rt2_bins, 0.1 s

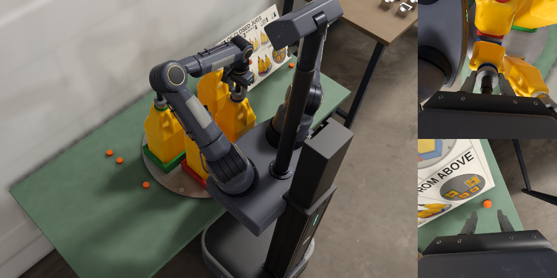R 419 -666 83, 0 0 -100, -39 -92 0, 46. L 275 -80 365, 0 0 -100, 100 8 0, 49. Base. Camera -451 778 1620, 42 -41 -81, -70 -71 0

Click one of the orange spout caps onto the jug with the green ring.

0 128 128 128 128 128 128 149 128 128 128 128 128 128 103 128 128 128
